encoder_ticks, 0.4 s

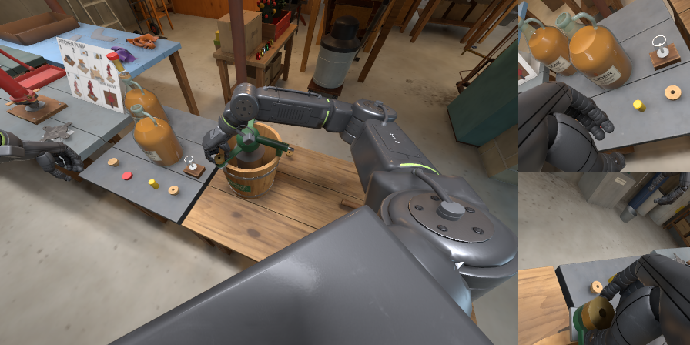R joints 68 44 -71 109 86 -62 -16, 472 -66 268, -1 0 -100, 24 97 0, 15, tips 9 19 105, 15 55 106, 5 38 58, -9 35 52, -18 34 47. L joints 109 58 -114 90 99 -59 5, 561 299 313, -22 8 -97, -88 42 23, 23, tips 13 -21 105, 18 -56 106, 4 -57 106, -11 -57 103, -23 -59 92. Torso joints 754. Base. Camera 119 -30 691, 50 -25 -83, -44 -90 0
2825,2553,1235,3293,3030,1344,1866,15,9,19,105,15,55,106,5,38,58,-9,35,52,-18,34,47,3285,2704,754,3072,3178,1382,2103,23,13,-21,105,18,-56,106,4,-57,106,-11,-57,103,-23,-59,92,754,0,0,2048

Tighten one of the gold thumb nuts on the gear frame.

2825,2554,1235,3293,3031,1344,1867,23,10,13,105,14,61,106,5,38,57,-9,35,52,-18,34,47,3285,2704,754,3072,3178,1382,2103,23,13,-22,105,18,-56,106,3,-57,106,-11,-58,103,-24,-58,92,754,0,0,2048
